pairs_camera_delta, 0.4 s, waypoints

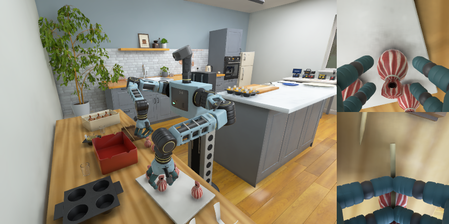R -156 168 1043, 4 95 31, 70 -24 67, 0, tips 19 -5 109, 19 6 109, -19 6 109, -19 -5 108. L -26 280 661, -5 84 54, -96 12 -27, 44, tips 18 30 131, 19 -30 131, -19 -29 131, -19 29 131. Base. Camera 540, -2 -95 -32

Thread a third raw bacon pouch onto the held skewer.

R: position x=+0 y=+0 z=+0 rotation rx=+0.0 ry=+0.0 rz=+0.0 thumb thumb_x=+0 thumb_y=+8 thumb_z=-5 index index_x=+0 index_y=-14 index_z=-14 middle middle_x=+0 middle_y=-14 middle_z=-12 ring ring_x=+0 ring_y=+14 ring_z=-15 | L: position x=-2 y=+26 z=+17 rotation rx=+0.0 ry=-1.0 rz=-0.2 grip=-17 thumb thumb_x=+0 thumb_y=-9 thumb_z=+0 index index_x=+0 index_y=+10 index_z=+0 middle middle_x=+0 middle_y=+7 middle_z=+1 ring ring_x=+0 ring_y=-8 ring_z=+1 | base forward=+0 left=+0 turn_left=+0.0
